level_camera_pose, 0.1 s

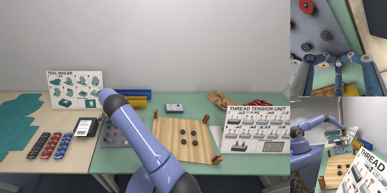R -245 777 557, 1 100 0, -54 1 84, 9, tips 0 -13 132, 11 6 133, -11 6 132. Base. Camera 789, 0 69 72, 100 0 0
R439694389501600500446501584009t500500500i500500500m500500500 B500500500

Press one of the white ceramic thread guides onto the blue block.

R439692389501600500446501584000t500502499i496498497m503498498
